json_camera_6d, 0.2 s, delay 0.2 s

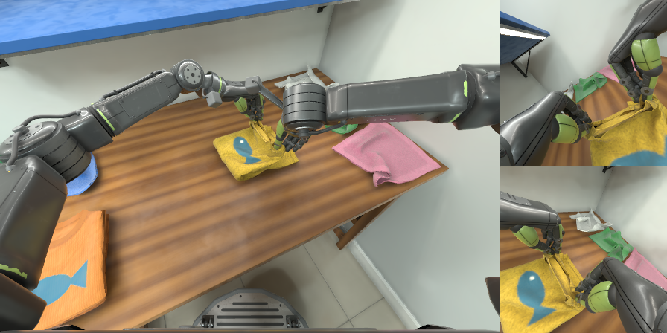R 76 -62 559, -26 54 80, 51 -63 58, 0, tips 14 37 125, 21 50 126, 1 51 126, -12 47 122, -28 49 110. L 18 -144 624, 36 55 75, -82 57 -3, 0, tips 15 -42 124, 22 -54 127, 4 -54 125, -13 -47 122, -28 -49 110. Base. Head 0 52. Camera 487, 0 -62 -78
{"right": {"position": [0.076, -0.062, 0.559], "rotation": [-0.820, -0.562, 0.110, 0.511, -0.631, 0.584], "gripper": 0.000, "thumb": [0.014, 0.037, 0.125], "index": [0.021, 0.050, 0.126], "middle": [0.001, 0.051, 0.126], "ring": [-0.012, 0.047, 0.122], "little": [-0.028, 0.049, 0.110]}, "left": {"position": [0.018, -0.144, 0.624], "rotation": [0.443, 0.609, -0.658, -0.823, 0.568, -0.029], "gripper": 0.000, "thumb": [0.015, -0.042, 0.124], "index": [0.022, -0.054, 0.127], "middle": [0.004, -0.054, 0.125], "ring": [-0.013, -0.047, 0.122], "little": [-0.028, -0.049, 0.110]}, "base": [0.000, 0.000, 0.000], "head": [-0.001, 0.899]}

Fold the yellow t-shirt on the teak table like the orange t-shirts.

{"right": {"position": [0.091, -0.049, 0.585], "rotation": [-0.813, -0.570, 0.119, 0.500, -0.579, 0.644], "gripper": 0.000, "thumb": [0.021, 0.081, 0.100], "index": [0.018, 0.025, 0.113], "middle": [0.005, 0.038, 0.119], "ring": [-0.013, 0.047, 0.121], "little": [-0.028, 0.049, 0.110]}, "left": {"position": [0.034, -0.132, 0.651], "rotation": [0.474, 0.594, -0.650, -0.861, 0.466, -0.201], "gripper": 0.000, "thumb": [0.021, -0.083, 0.099], "index": [0.018, -0.027, 0.113], "middle": [0.005, -0.042, 0.119], "ring": [-0.013, -0.047, 0.122], "little": [-0.028, -0.049, 0.110]}, "base": [0.000, 0.000, -0.001], "head": [0.001, 0.899]}
